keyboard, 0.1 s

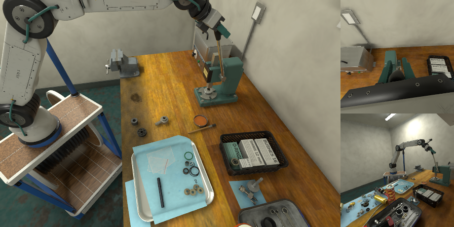R 205 304 660, 75 64 18, 33 -12 -94, 27. Camera 1557, 0 76 65, 100 0 0

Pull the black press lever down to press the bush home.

> a21 f12 s5 k1 j3 x8
